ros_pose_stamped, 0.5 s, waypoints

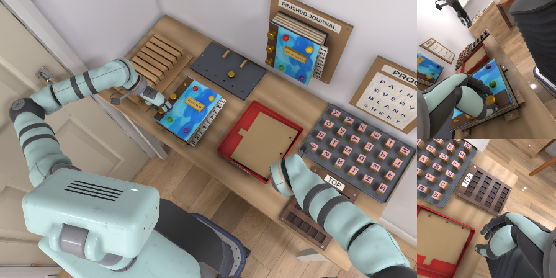R 393 -159 162, 29 64 -71, -28 -65 -71, 20, tips 13 23 104, 20 56 105, 5 56 105. L 422 285 60, 0 -1 -100, -23 97 -1, 16, tips 14 -24 104, 20 -53 105, 5 -52 104. Base. Camera 163 -223 1029, 24 29 -92, 54 -83 -12
right_pose: {position: {x: 0.3934, y: -0.1592, z: 0.1624}, orientation: {x: -0.905, y: 0.190, z: -0.081, w: 0.373}}
right_gripper: {position: 0.0201}
right_thumb: {thumb_x: 0.0130, thumb_y: 0.0234, thumb_z: 0.1040}
right_index: {index_x: 0.0196, index_y: 0.0562, index_z: 0.1049}
right_middle: {middle_x: 0.0054, middle_y: 0.0559, middle_z: 0.1054}
left_pose: {position: {x: 0.4222, y: 0.2847, z: 0.0604}, orientation: {x: 0.115, y: -0.993, z: 0.005, w: 0.000}}
left_gripper: {position: 0.0157}
left_thumb: {thumb_x: 0.0136, thumb_y: -0.0243, thumb_z: 0.1040}
left_index: {index_x: 0.0196, index_y: -0.0531, index_z: 0.1051}
left_middle: {middle_x: 0.0047, middle_y: -0.0521, middle_z: 0.1041}
base: {forward: 0.0000, left: 0.0000, turn_left: 0.000}

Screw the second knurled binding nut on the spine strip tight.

right_pose: {position: {x: 0.3934, y: -0.1597, z: 0.1623}, orientation: {x: -0.904, y: 0.190, z: -0.081, w: 0.373}}
right_gripper: {position: 0.0203}
right_thumb: {thumb_x: 0.0130, thumb_y: 0.0226, thumb_z: 0.1038}
right_index: {index_x: 0.0196, index_y: 0.0561, index_z: 0.1049}
right_middle: {middle_x: 0.0054, middle_y: 0.0564, middle_z: 0.1052}
left_pose: {position: {x: 0.4219, y: 0.2837, z: 0.0591}, orientation: {x: -0.232, y: -0.973, z: 0.003, w: 0.001}}
left_gripper: {position: 0.0000}
left_thumb: {thumb_x: 0.0171, thumb_y: -0.0628, thumb_z: 0.0822}
left_index: {index_x: 0.0169, index_y: -0.0309, index_z: 0.0942}
left_middle: {middle_x: 0.0042, middle_y: -0.0362, middle_z: 0.0954}
